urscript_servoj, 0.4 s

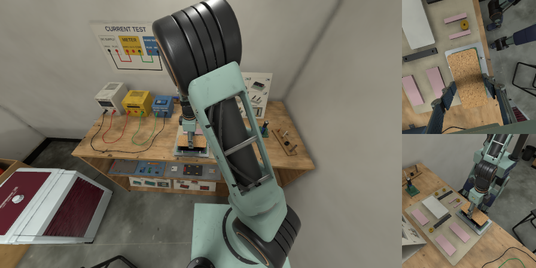R joints -46 33 -24 111 20 39 101, 439 209 90, 1 0 -100, -100 1 -1, 74. Torso joints 359. Base. Camera -5 138 690, 63 3 -78, 4 -100 0
servoj([-0.8103, 0.5798, -0.4173, 1.9385, 0.3552, 0.6840, 1.7622])
rq_move(119)
set_torso([0.359])
set_base([0.000, 0.000, 0.0000])

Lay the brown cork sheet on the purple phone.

servoj([-0.8095, 0.5844, -0.4107, 1.9521, 0.3620, 0.6715, 1.7582])
rq_move(136)
